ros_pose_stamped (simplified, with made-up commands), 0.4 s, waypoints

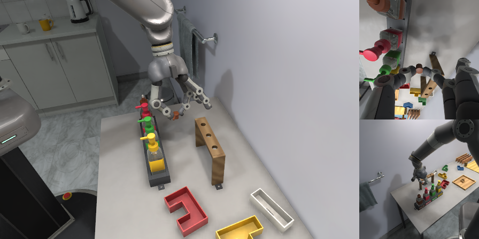R 376 476 152, 22 -10 -97, 44 90 1, 14, tips 0 -19 175, 30 102 174, 0 18 177, -30 100 174. Base. Camera 770 63 578, -53 57 -63, 77 63 -7
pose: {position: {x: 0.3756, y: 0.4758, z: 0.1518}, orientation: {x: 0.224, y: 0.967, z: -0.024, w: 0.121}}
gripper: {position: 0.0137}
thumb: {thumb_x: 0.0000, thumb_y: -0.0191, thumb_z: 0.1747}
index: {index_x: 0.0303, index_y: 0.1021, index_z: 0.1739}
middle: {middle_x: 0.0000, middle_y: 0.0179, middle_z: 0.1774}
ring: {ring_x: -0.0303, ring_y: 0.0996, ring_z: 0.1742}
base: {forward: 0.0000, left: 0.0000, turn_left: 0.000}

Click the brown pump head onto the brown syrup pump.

pose: {position: {x: 0.3107, y: 0.4752, z: 0.2133}, orientation: {x: 0.507, y: 0.853, z: -0.065, w: 0.106}}
gripper: {position: 0.0000}
thumb: {thumb_x: 0.0000, thumb_y: 0.0067, thumb_z: 0.1619}
index: {index_x: 0.0303, index_y: 0.1082, index_z: 0.1697}
middle: {middle_x: 0.0000, middle_y: -0.0235, middle_z: 0.1537}
ring: {ring_x: -0.0303, ring_y: 0.0960, ring_z: 0.1761}
